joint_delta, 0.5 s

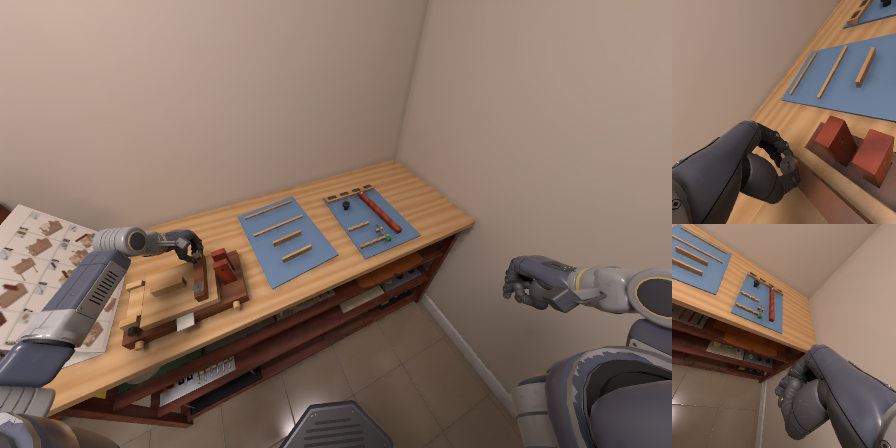R joints 106 42 -52 129 65 -105 -7, 304 -390 262, -1 0 -100, 100 1 -1, 0, tips 21 44 80, 17 48 124, 6 44 75, -10 40 66, -22 38 59. L joints 66 59 -76 72 59 -55 -4, 578 407 118, 1 0 -100, -100 8 -1, 16, tips 21 -31 124, 24 -65 126, 5 -60 123, -10 -42 56, -22 -42 51. Torso joints 689. Base. Camera 113 -6 702, 70 -6 -72, -9 -100 0

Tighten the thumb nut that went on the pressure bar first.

Rt500499500i500500500m500500499r500499500l500500500 L492489487544360472729489t500501500i500500500m500499500r500500500l501501500
